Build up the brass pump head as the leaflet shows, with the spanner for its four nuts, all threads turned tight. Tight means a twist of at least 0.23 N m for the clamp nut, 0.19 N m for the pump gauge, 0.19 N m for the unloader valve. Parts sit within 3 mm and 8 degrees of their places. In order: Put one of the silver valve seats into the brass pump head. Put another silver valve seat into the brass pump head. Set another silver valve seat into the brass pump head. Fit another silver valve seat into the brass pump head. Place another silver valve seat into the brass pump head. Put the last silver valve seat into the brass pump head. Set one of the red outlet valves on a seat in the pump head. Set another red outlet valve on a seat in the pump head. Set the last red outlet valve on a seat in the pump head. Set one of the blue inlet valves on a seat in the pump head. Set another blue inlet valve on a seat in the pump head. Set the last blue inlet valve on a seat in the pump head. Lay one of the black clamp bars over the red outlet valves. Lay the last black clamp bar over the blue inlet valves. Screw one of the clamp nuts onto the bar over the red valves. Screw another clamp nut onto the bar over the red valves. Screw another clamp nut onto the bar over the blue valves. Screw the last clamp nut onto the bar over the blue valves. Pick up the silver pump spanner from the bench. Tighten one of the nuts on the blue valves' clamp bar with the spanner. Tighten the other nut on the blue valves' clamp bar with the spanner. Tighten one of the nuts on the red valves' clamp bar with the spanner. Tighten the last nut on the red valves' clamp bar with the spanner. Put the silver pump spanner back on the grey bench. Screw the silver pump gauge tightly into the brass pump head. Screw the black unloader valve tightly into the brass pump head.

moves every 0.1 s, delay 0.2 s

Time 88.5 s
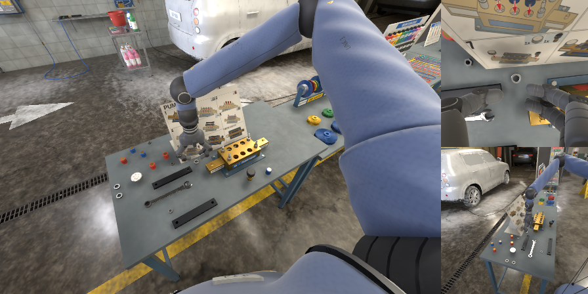C547 R470659384500600500593500536039t500468660i515529660m485529660e562518384 E485546

Ri500502500
Ri500501500m500501500
Rt500503500
Rt500502500
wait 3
R498505502
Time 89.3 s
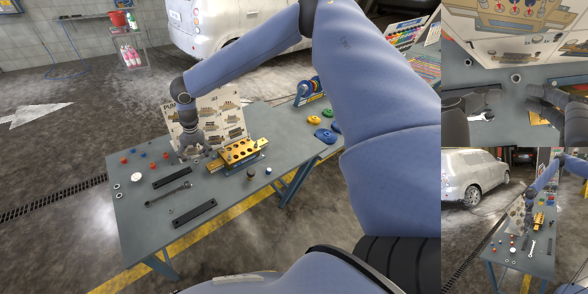C547 R470659384500600500593500536036t500470659i515528660m485528660e562518384 E485546

R496512505
R495520507
R495522507500500501500
R497522504e496518504
R499519501e496514503
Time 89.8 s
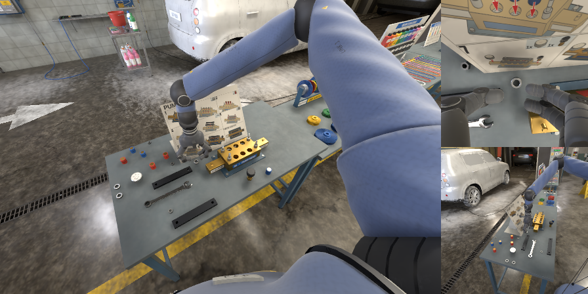C547 R469664387501600500593499536036t500470659i515528660m485528660e560521385 E485546

R499515499
R499510498
R499504499
hold
